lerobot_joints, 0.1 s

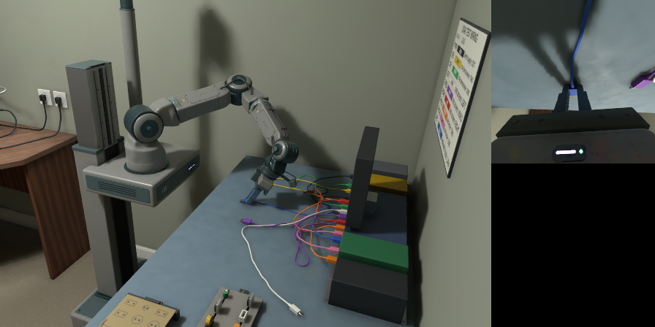R joints -53 75 -70 105 53 84 124, 452 38 16, -49 -13 -86, 27 -96 -1, 15. Torso joints 522. Base. Camera 838 -1073 710, -31 85 -43, 93 36 3
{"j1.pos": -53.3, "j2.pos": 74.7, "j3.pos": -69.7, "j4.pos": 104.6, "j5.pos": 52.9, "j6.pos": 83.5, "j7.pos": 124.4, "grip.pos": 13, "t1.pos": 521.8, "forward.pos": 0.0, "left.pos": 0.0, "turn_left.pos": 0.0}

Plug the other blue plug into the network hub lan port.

{"j1.pos": -53.8, "j2.pos": 73.7, "j3.pos": -72.1, "j4.pos": 104.2, "j5.pos": 51.5, "j6.pos": 85.5, "j7.pos": 123.5, "grip.pos": 0, "t1.pos": 522.0, "forward.pos": -0.1, "left.pos": 0.0, "turn_left.pos": 0.0}
